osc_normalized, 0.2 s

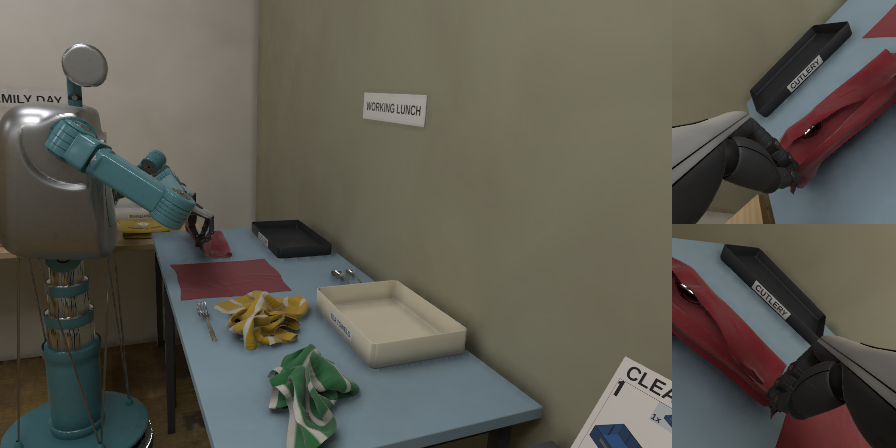R 404 -59 63, 0 0 -100, 100 0 0, 0, tips 14 40 124, 21 45 124, 5 49 125. L 385 193 87, 0 0 -100, -100 0 0, 0, tips 16 -39 125, 22 -49 125, 5 -47 126. Base. Camera 160 -1744 551, 38 89 -24, 92 -38 5

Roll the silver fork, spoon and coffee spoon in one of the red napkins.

[0.067, 0.009, 0.034, 0.000, 0.000, 0.000, 1.00, 0.000, 0.000, 0.000, 0.000, 0.000, 0.000, 0.000, 0.000, 0.000, 0.099, 0.003, 0.050, 0.000, 0.000, 0.000, 1.00, 0.000, 0.000, 0.000, 0.000, 0.000, 0.000, 0.000, 0.000, 0.000, 0.000, 0.000, 0.000]
